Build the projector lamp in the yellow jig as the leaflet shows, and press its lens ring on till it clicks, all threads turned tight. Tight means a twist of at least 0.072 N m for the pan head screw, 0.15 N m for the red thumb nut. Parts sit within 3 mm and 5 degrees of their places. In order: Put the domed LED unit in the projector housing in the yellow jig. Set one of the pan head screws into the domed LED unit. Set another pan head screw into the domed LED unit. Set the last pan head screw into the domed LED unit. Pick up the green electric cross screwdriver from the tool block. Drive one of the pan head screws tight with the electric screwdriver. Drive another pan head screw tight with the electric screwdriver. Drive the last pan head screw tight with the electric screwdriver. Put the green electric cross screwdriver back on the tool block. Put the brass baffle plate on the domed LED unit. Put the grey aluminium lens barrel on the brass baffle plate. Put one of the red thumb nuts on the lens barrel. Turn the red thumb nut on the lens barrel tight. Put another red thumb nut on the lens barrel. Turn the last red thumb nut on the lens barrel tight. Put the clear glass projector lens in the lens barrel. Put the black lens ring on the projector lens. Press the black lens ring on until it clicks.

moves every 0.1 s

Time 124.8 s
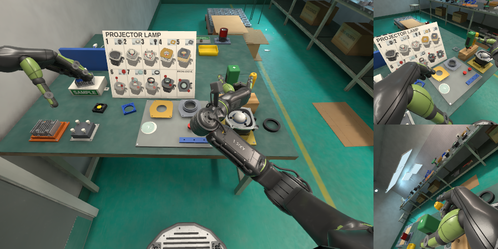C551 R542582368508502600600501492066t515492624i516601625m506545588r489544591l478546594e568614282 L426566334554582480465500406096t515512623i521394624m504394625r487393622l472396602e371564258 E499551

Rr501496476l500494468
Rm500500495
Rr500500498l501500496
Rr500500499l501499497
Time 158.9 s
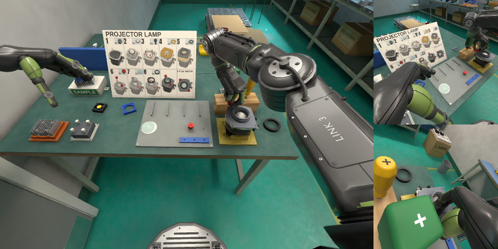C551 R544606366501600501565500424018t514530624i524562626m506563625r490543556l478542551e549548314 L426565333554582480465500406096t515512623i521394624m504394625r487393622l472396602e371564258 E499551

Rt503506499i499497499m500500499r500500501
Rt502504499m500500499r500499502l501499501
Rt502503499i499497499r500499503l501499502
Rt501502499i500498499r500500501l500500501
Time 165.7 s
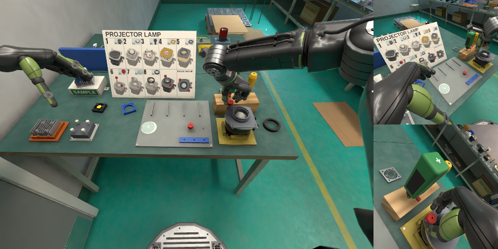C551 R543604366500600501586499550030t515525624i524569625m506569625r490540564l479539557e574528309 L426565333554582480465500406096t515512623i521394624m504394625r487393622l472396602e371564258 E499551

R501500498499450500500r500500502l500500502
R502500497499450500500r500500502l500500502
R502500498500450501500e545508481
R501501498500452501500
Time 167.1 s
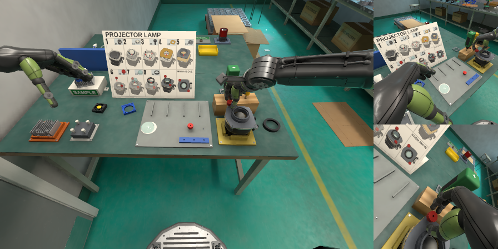C551 R543606366500600502491498600030t515524625i524569625m506569625r490540566l479539559e602532296 L425566333554582480465500406096t515512623i521394624m504394625r487393622l472396602e371564258 E499551

hold
hold
hold
R500500499500501500500t500506500i499496500m500495500
R500500499500502500500
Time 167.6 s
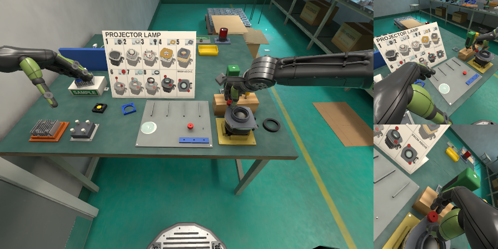C551 R543606366500600501492499600028t515525625i524569625m506568625r490540566l479539559e602532296 L425566333554582480465500406096t515512623i521394624m504394625r487393622l472396602e371564258 E499551

R501500499500505500500i500496500m500495500
R501500499500510500500t500501500m500499500
R501500498500520500500t501504499m500498499r500500499e487496508
R501499498500530500500t501509497i499498499m500496498r500500497l500501498
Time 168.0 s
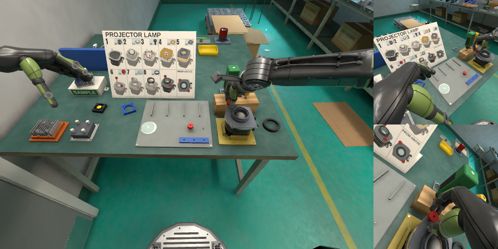C551 R543606366500600501508499600021t515530625i524565625m506565626r490540566l479539559e599531298 L425566333554582480465500406096t515512623i521394624m504394625r487393622l472396602e370564258 E499551

R501499499500540500500t502511497i499496499m500494498l501500497
R500499500500548500500r500500497l501501497e461498521
R500498501500552500500t502510497i499494499m500494498r500500497l501501498
R500498501501553500500i499495499r500500497l501501498
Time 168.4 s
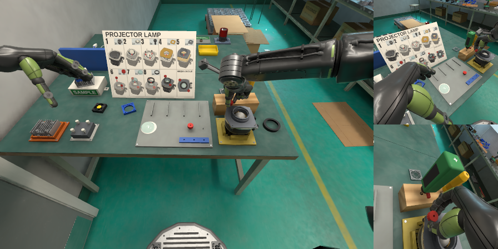C551 R543606366499600501568500573018t515531624i524565625m507564625r490540562l479540556e585531306 L426565333554582480465500406096t515512623i521394624m504394625r487393622l472396602e371564258 E499551

R500498501501553500500r500500497l500500498e458512517
R501498500500553500500m499495498r500500497l500500498
R501498500500552500500
R501498500500552500500t503511497r500501497l500501498e460519510
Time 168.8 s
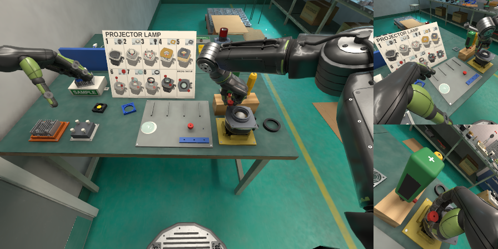C551 R543606366500600501600500504018t514531624i524564625m506563625r490540559l479540553e568538312 L426565333554582480465500406096t515512623i521394624m504394625r487393622l472396602e371564258 E499551

R501498500500552500500
R500498500500549500500
R500498499500539500500r500501499l500501499
R501499499500529500500
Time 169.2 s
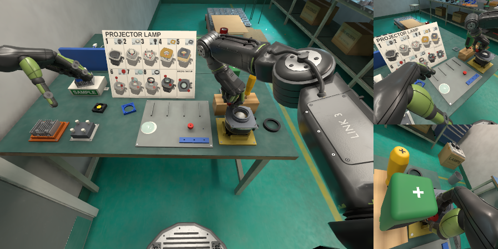C551 R542606366500600500579501439018t515532624i524565625m506563625r490541557l478541552e553547314 L426565333554582480465500406096t515512623i521394624m504394625r487393622l472396602e371564257 E499551

R502498499500522500500
R501498499501512500500r499501499
R501497499
hold
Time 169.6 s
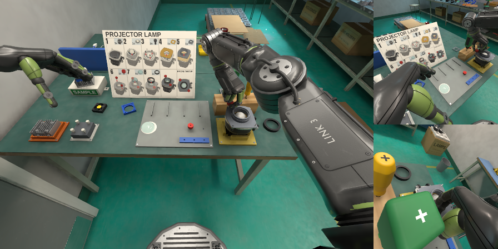C551 R542606367500600501565501424018t515532624i524566625m506564625r490542556l478542551e546549314 L426565333554582480465500406096t515512623i521394624m504394625r487393622l472396602e371564258 E499551

hold
hold
Rt501509498i499493498r500501500
R502497498
hold
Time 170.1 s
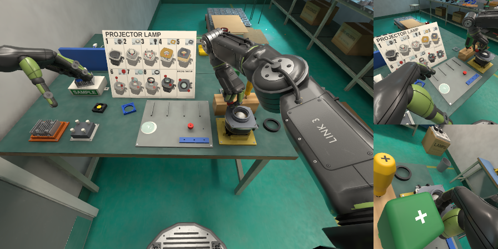C551 R543606367499600501565501424018t515532624i524565625m506564625r490543556l478542551e547549314 L426565333554582480465500406096t515512623i521394624m504394625r487393622l472396602e371564258 E499551

R502497498
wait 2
Ri499494498m500496498
Rt500504499i499497499m500498499
R501497498500498500500t500499500i500501500m500501500
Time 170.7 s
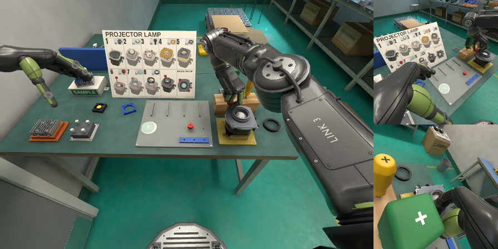C551 R543606367499600501565501424019t515532624i524566625m506564625r490543556l478542551e547549314 L426565333554582480465500406096t515512623i521394624m504394625r487393622l472396602e371564258 E499551

R501496498500492500500t500497500i500502500m500502500
R501495497500484500500t500496500i500504500m500504500
R502496497500474500500t500496500i500504500m500504500
R502497498500464500500t500496500i500502500m500502500r500500501l500500501
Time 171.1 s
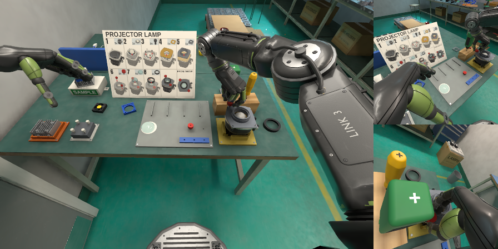C551 R543605366500600501585501447027t515527624i524570625m506569625r490543556l478542551e553543314 L426565333554582480465500406096t515512623i521394624m504394625r487393622l472396602e371564258 E499551

R502498498500457500500t500497500i500499500m500501500r500498503l501498503e526472495
R502499498500452500500i500499500r500499503l501497504
R502500498499450500500r500498506l500499504e534482492
R501500498499450500500r500500504l500500503
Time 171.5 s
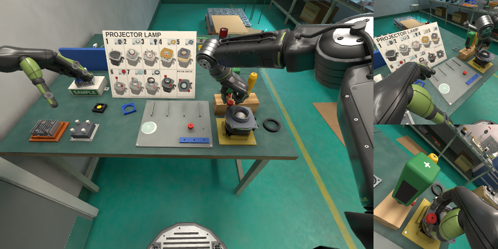C551 R543605366500600501599500516029t515525624i524569625m506569625r490541561l478540556e567532311 L426566333554582480465500406096t515512623i521394624m504394625r487393622l472396602e371564258 E499551

R501499498500451501500r500500504l500500503
R501499497500451501500m501500500r500500502
R501500497500450500500r500500502e538490484
R501500498500450500500l501500501
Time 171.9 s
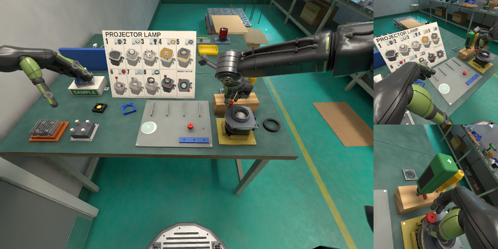C551 R543605366500600501562499579029t515525624i524569625m507569625r490541564l478540558e583527305 L426565333554582480465500406096t515512623i521394624m504394625r487393622l472396602e371564258 E499551

R501500498499450500500r500500502e543507481
R501501498499452500500r500499501
R501502499500459501500r500499501l500499501
R501501500501468501500
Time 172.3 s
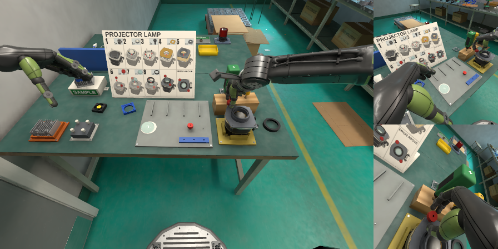C551 R543605366500600501501499600029t515525624i524569625m507569625r490540566l479539559e599530297 L425565333554582480465500406096t515512623i521394624m504394625r487393622l472396602e370564258 E499551

R501500500501482501500
hold
hold
hold
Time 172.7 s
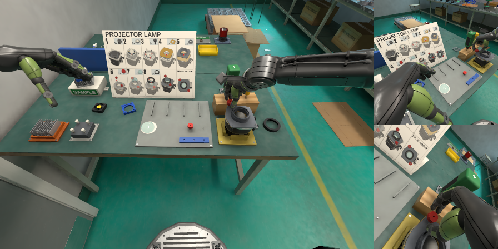C551 R543605366500600502491498600029t515525624i524569625m507569625r490540566l478539560e602531295 L425565333554582480465500406096t515512623i521394624m504394625r487393622l472396602e371564258 E499551

hold
hold
R501500500
R501501500
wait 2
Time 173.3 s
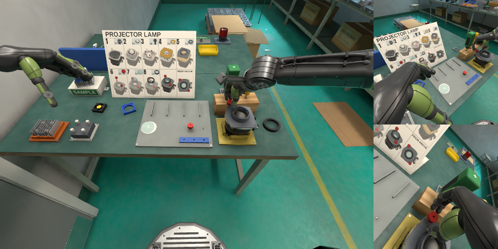C551 R543606366500600502491498600029t515525624i524569625m507569625r490540566l478539560e602532296 L425565333554582480465500406096t515512623i521394624m504394625r487393622l472396602e371564258 E499551

hold
R501499499499501500500t500505500i500495500m500495500
R501499499499502500500
R501499499500505500500t500505500i500495500m500495500
R501500498500510499500i500499500m500499500
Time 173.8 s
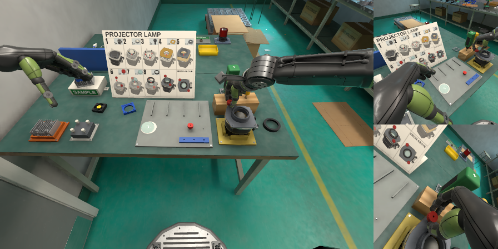C551 R543606366500600501495499600021t515529624i524565625m507564625r490540566l478539560e601532296 L425565333554582480465500406096t515512623i521394624m504394625r487393622l472396602e371564258 E499551

R500500498500520499500t501507498i499497499m499497499r500500498l501501498
R500500498500530500500t501510497i499495498m499495498r500500497e479495513
R501500499501540500500l501501497
R501499500501548500500t502509498i499494499m500494498r500500497
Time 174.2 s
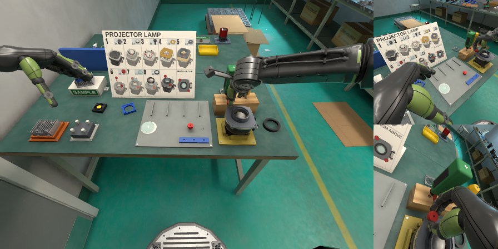C551 R543606366500600501536499593018t514531624i524564625m506564625r490540564l479540557e593531301 L425565333554582480465500406096t515512623i521394624m504394625r487393622l472396602e371564258 E499551

R500499500500552500500r500500497l500500498e458503521
R501499500500553500500r500500497l500500498
R501499500500553500500t502510497r500500497l500500498
R500499500500552500500e458515515
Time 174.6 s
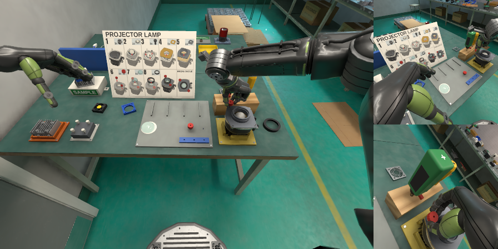C551 R543606366499600501591500541018t514531624i524563625m506563625r490540560l479540555e577534309 L426566333554582480465500406096t515512623i521394624m504394625r487393622l472396602e371564258 E499551

R500499500500552500500r500501497l500501498
R500499500500552500500
R500499500500551500500
R500498499501549500500r500501498l500501498
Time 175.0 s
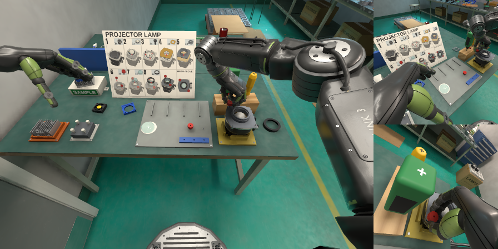C551 R543606366499600500594501466018t514531624i524564625m506564625r490541558l478541553e560543314 L426566333554582480465500406096t515512623i521394624m504394625r487393622l472396602e371564258 E499551

R500499499501539500500
R501499499500529500500
R502499498499522500500t501509498i499494498r499502499
R501499499500512500500
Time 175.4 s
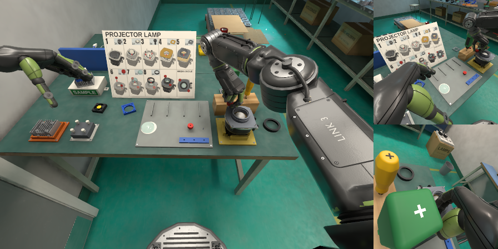C551 R543607366500600500567500426018t515531624i524564625m506563625r490542556l478542551e548549314 L426566333554582480465500406096t515512623i521394624m504394625r487393622l472396602e371564257 E499551

hold
hold
Rt500506498i499495498m500496498
R501498498501498500500t500502500i500499500m500499500
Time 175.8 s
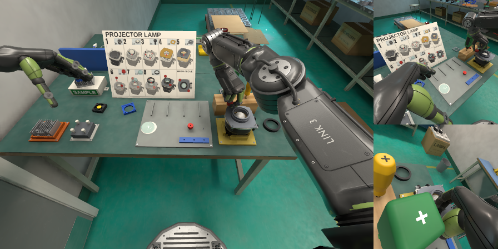C551 R542606367500600500565501424018t515531624i524564625m506564625r490543556l478542551e545550314 L426565333554582480465500406096t515512623i521394624m504394625r487393622l472396602e371564258 E499551

R501497498501492500500t500499500i500501500m500501500
R502496499500484501500t500497500i500503500m500503500
R502496499500473500500t500495500i500504500m500505500
R502496498500464500500t500496500i500504500e523472497
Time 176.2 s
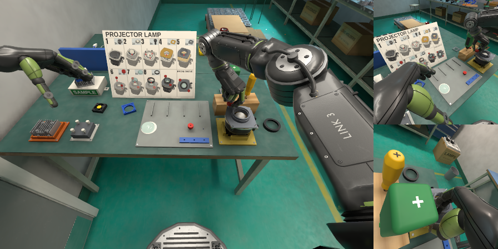C551 R543606367500600501581501442024t515529624i524568625m506567625r490543556l478542551e553543314 L426566333554582480465500406096t515512623i521394624m504394625r487393622l472396602e371564257 E499551

R502497498500457500500i500502500m500502500e527470494
R502499498500453500500t500498500r500499502l500499501
R502500498500450500500r500498506l501498505e535483493
R502499498500450500500r500498504l500499504
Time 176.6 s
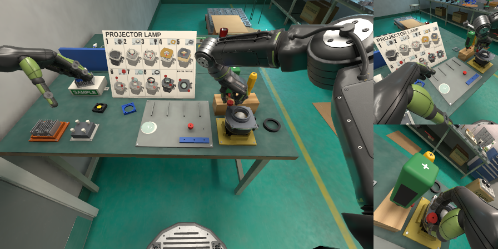C551 R543605366500600501600500506029t515525624i524570625m506569626r490542558l478541552e566532311 L426565333554582480465500406096t515512623i521394624m504394625r487393622l472396602e371564258 E499551

R501499498500450500500r501497504l501498504
R501500497499450500500t500499500r500499505l501498503
R501500497499451500500l501499503e537489484
R501499498499451500500e541499483
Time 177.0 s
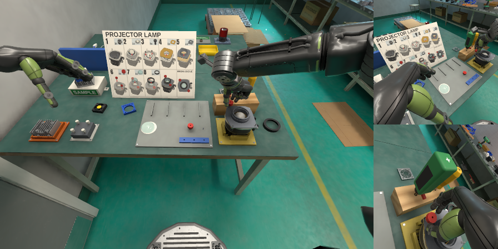C551 R543605366500600501569499572030t515525624i524570625m506569626r490540564l479538558e582527305 L426566333554582480465500406096t515512623i521394624m504394625r487393622l472396602e371564258 E499551

R501500498499450500500r500500502l500500501
R502501498500451501500r500500501l500500501
R501501499500459501500
R500501500500469501500
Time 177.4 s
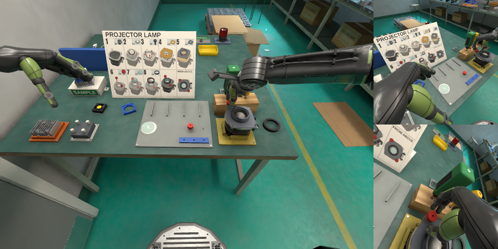C551 R543606366501600501507499600030t515524624i524570625m506569626r490540566l478539559e599530298 L426566333554582480465500406096t515512623i521394624m504394625r487393622l472396602e370564258 E499551

R500500501500482501500
R501500500
hold
hold
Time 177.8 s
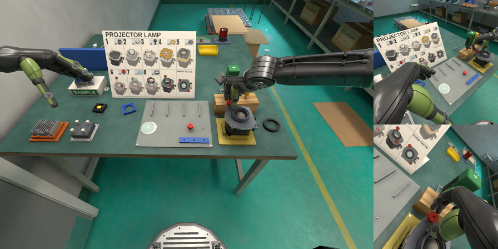C551 R543606366500600501491499600030t515524624i524570625m506569626r490540566l478539559e602531296 L425566333554582480465500406096t515512623i521394624m504394625r487393622l472396602e371564258 E499551

R501499499500501500500t500504500i500495500m500495500
R501500499500502500500
R501500498500506500500t500504500i500495500m500495500
R501500498500511500500t500504500i500497500m500497500
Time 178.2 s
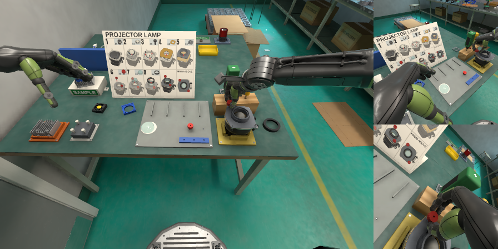C551 R543606366500600501495499600022t515528624i524565625m506565626r490540566l478539559e601531296 L425566333554582480465500406096t515512623i521394624m504394625r487393622l472396602e370564258 E499551

R501500498500520500500t501503499m500498499e487497508
R501500498500530500500t501506498i499496499m500496498r500501498l501501498
R501499499501540499500t501509497i499495498m500494497r500500497
R501499500501548499500t501508498i499494498m500495498r500500497l501501497e461498521
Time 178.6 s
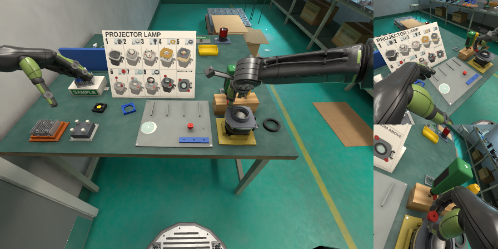C551 R543606366500600501536499593019t515531623i524564625m506564625r490541564l479539558e593531301 L425565333554582480465500406096t515512623i521394624m504394625r487393622l472396602e371564258 E499551

R500498500500552500500t501508498i499494498m500494498r500500497
R500498500500553500500r500500497l501500498
R500498500501553500500t502509498r500500497l500500498e457511517
R501498500501553500500i499495499r500500497l500500498
